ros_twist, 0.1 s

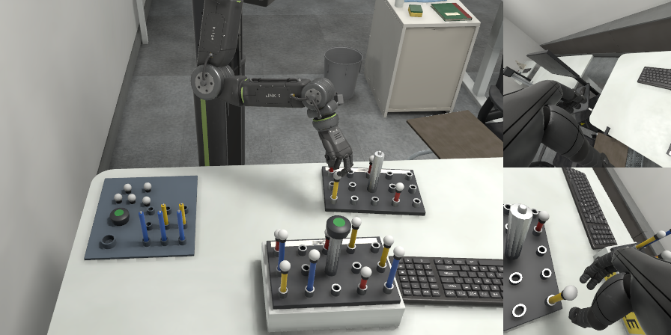R 425 -326 136, -10 6 -99, 90 -42 -12, 33, tips 12 17 104, 20 62 105, 5 62 105, -8 34 55, -18 33 50. L 565 -67 613, 0 0 -100, -100 0 0, 81, tips 13 10 103, 18 -89 104, 3 -90 105, -11 -90 102, -24 -88 86. Base. Camera 677 -1301 957, -35 68 -64, 89 46 1

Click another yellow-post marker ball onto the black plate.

right_twist: {linear: {x: -0.205, y: -0.110, z: 0.013}, angular: {x: -0.01, y: -0.03, z: -0.30}}
right_gripper: {position: 0.033}
right_thumb: {thumb_x: 0.000, thumb_y: 0.000, thumb_z: 0.000}
right_index: {index_x: 0.000, index_y: 0.000, index_z: 0.000}
right_middle: {middle_x: 0.000, middle_y: 0.000, middle_z: 0.000}
right_ring: {ring_x: 0.000, ring_y: 0.000, ring_z: 0.000}
right_little: {little_x: 0.000, little_y: 0.000, little_z: 0.000}
left_twist: {linear: {x: 0.000, y: 0.000, z: 0.000}, angular: {x: 0.00, y: 0.00, z: 0.00}}
left_gripper: {position: 0.081}
left_thumb: {thumb_x: 0.000, thumb_y: 0.000, thumb_z: 0.000}
left_index: {index_x: 0.000, index_y: 0.000, index_z: 0.000}
left_middle: {middle_x: 0.000, middle_y: 0.000, middle_z: 0.000}
left_ring: {ring_x: 0.000, ring_y: 0.000, ring_z: 0.000}
left_little: {little_x: 0.000, little_y: 0.000, little_z: 0.000}
cmd_vel: {linear: {x: 0.000, y: 0.000}, angular: {z: 0.00}}
